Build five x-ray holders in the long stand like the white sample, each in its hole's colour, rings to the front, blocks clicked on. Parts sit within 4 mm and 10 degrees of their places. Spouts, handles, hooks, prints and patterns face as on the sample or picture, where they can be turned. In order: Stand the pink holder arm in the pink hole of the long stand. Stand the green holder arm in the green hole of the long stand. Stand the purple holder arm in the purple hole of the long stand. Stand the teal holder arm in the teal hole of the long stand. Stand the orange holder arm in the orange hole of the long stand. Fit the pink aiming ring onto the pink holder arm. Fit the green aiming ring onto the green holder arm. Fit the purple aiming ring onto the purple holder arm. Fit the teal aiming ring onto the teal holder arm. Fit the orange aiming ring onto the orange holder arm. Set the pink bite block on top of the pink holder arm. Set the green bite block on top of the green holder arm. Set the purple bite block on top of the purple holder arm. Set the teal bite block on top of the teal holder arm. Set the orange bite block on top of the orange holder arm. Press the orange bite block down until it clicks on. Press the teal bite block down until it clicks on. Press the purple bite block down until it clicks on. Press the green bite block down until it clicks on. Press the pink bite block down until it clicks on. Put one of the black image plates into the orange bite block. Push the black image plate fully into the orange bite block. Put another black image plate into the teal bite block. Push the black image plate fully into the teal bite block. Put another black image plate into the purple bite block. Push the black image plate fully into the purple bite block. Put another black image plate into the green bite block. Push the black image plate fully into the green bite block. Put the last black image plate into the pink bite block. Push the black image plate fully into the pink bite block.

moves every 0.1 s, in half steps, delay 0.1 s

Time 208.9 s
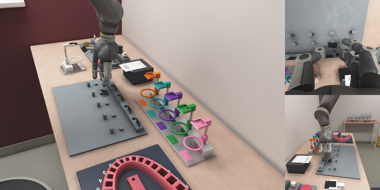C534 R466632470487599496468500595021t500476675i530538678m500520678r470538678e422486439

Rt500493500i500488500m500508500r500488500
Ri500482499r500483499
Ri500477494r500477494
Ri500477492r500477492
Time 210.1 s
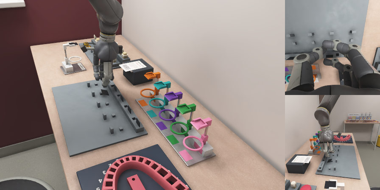C534 R466631470488599496468500595036t500469675i530482651m500528678r470482651e422486439

R500502500i500498492r500498492
R498518501i500498493
R497534502
R497542502r500500499
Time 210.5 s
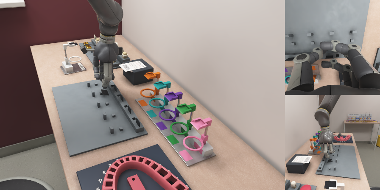C534 R465634471488599496468500595036t500469675i530479642m500528678r470479642e423487440

R500540500
R499528498
R500518500
R500510500
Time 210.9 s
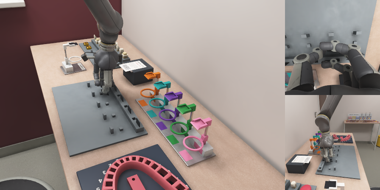C534 R465641471487599496468500595036t500469675i530479641m500528678r470479641e426492441

R500506500
hold
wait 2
Rt500514501m500488500
hold
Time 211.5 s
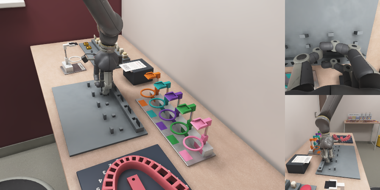C534 R465643471488599496468500595036t500469675i530479641m500528678r470479641e426494442

hold
hold
Rt500506499m500495499
R499502498t500508497m500492497
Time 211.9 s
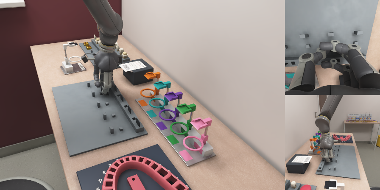C534 R465643471488599496468500595017t500480677i530479641m500520679r470479641e426494442

Rt500511496m500489496
Rt500513495m500485494
Rt500514494m500482493
Rt500516493m500478491
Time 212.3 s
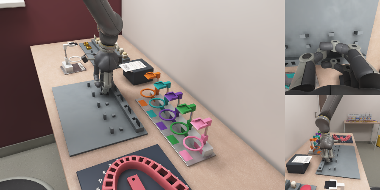C534 R465643471488599496468500595016t500481677i530479641m500521679r470479641e426494441

hold
hold
R500498500
R500492500
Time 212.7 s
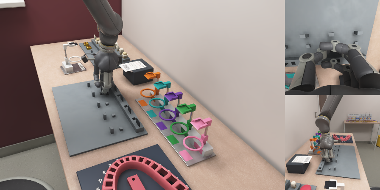C534 R465643471488599496468500595016t500482677i530479641m500521680r470479641e426494441

R500486500t500503499m500492497
R500482500t500505498m500487496
R500474500t500506497m500483494
R500466500t500508497m500480492
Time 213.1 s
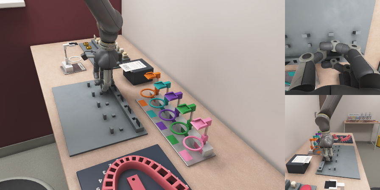C534 R465639471488599496468500595017t500481677i530479641m500521679r470479641e425492441

R500460500t500511496m500478491
R499462498t500515494m500478490
R500476500
hold
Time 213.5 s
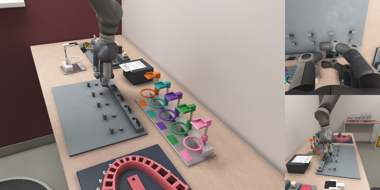C534 R465631471488599496468500595016t500479677i530479641m500519679r470479641e423486439

R500500500500500500500
hold
R497500500500502500500
R485500494499510496500
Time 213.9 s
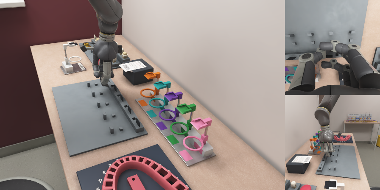C534 R465631471488599496468500595016t500479677i530479641m500519679r470479641e422486439

R472500489500518493500
R461500484500526490500e467470512
R457502482500528487500
R455504483500528487500
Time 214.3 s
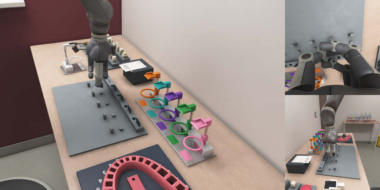C534 R459631468493600498483501599016t500479677i530479641m500519679r470479641e418481440

R455502483499530488500
R455502483499530488500
R455502483499528488500
R455502483499528488500
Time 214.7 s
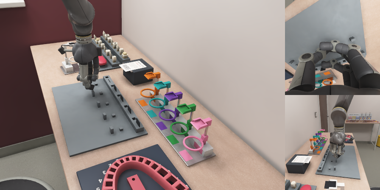C534 R450632465501600498503502600016t500479677i530479641m500519679r470479641e409475444

R454502482499530488500
R455504483499528488500
R459512485499526488500
R472532489500518493500
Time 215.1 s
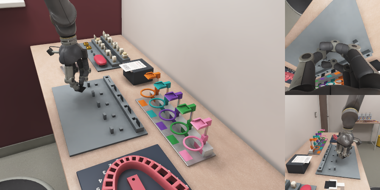C534 R440633461511599496528501596016t500479677i530479641m500519679r470479641e400472449

R485550494500510497500
R496546498
R500532500
R498518501
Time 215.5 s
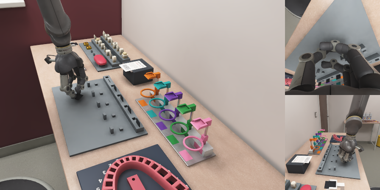C534 R437642460513599495534500594016t500479677i530479641m500519679r470479641e401478455

R500508500
R500504500
hold
hold
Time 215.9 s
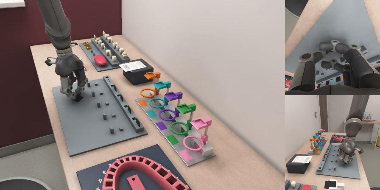C534 R437644460513599496534500594016t500479677i530479641m500519679r470479641e402480456

hold
Rt500480499i500510512m500514500
Rt500479498i500515515m500513499
Rt500480497i500515515m500513499
Rt500488499i500517513m500510500
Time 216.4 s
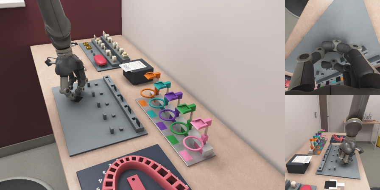C534 R437644460513599496534500594032t500470676i530485650m500525678r470479641e402480456

Rt500501500i500518512m500502500
Rt500506501i500519511
Ri500520510m500498500
Rt500505501i500521508
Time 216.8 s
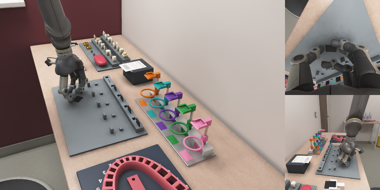C534 R437644460513599496534500594047t500462675i530506665m500532678r470479641e402480456

Ri500522507
Ri500518506
Rt500501500i500513505
Ri500508503
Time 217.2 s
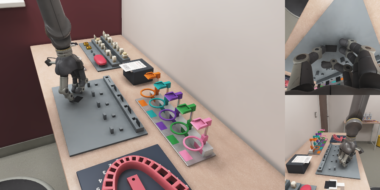C534 R437644460513599496534500594041t500467676i530530675m500531678r470479641e402480456

R499498498
R499492498i500504501
R502484499i500502501
R502464499500494500500
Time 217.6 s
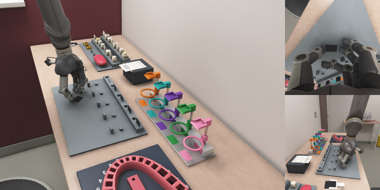C534 R437644460513599496534500594041t500467676i530538678m500531678r470479641e402480456

R500448497498484501500
R500462497498474501500i500499500
R499488496498466504500
R502500496498464504500
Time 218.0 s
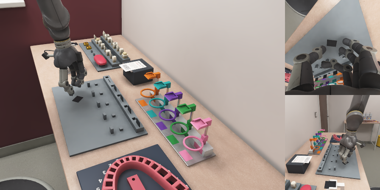C534 R437635459513599497523500597041t500467676i530539678m500531678r470479641e398473451

R503500498500464503500
R500498497500464503500
R501498494498464504500
R502498496498464504500
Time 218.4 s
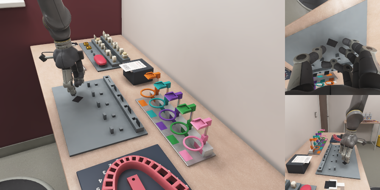C534 R437635459511599499495502600041t500467676i530539678m500531678r470479641e402472446

R500498497500464503500
R502498496500466503500
R502498496498464504500
R502498496498464504500
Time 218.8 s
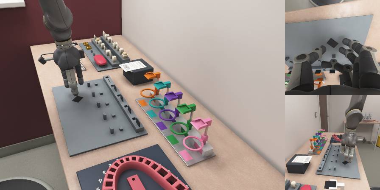C534 R437634458509600501468502595041t500467676i530539678m500531678r470479641e406471441

R502498496500464503500
R499498496500464503500
R499498496498466504500
R502498496498466504500
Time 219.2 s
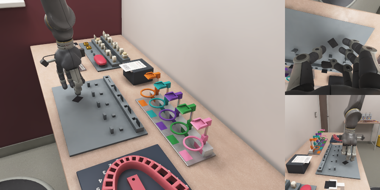C534 R437634457506600501443502582041t500467676i530539678m500531678r470479641e410471436

R502500496498464504500e511502484
R499500496500464503500
R500498497500464503500
R502498496498464504500
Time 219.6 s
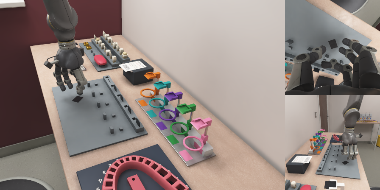C534 R438634456503600501422501563041t500467676i530539678m500531678r470479641e412471432

R502498496498466504500
R502498499500472503500
R502500499498478501500
R499500498498486501500
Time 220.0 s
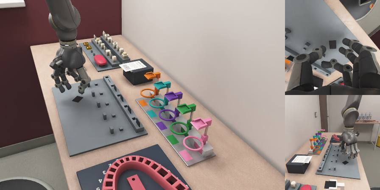C534 R438633456500600501409500541041t500467676i530539678m500531678r470479641e415472428

R499500498500492500500
hold
hold
hold
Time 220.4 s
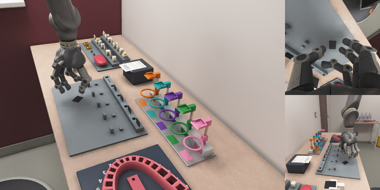C534 R438633455500600500406500534041t500467676i530539678m500531678r470479641e416472428

Rt500508500i500485501m500494500
Ri500477494
Ri500477494
Ri500477492
Ri500479490m500499500
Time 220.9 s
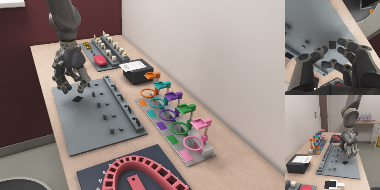C534 R438633455500600500406500535029t500474676i530519675m500526678r470479641e416472428

Ri500479489
Ri500480488
Ri500482487
Ri500486488
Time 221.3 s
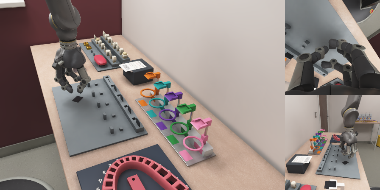C534 R438633455500600500406500535027t500475676i530495663m500525678r470479641e416472428

Ri500491490
Ri500495491
Ri500497492
R500502500i500498492
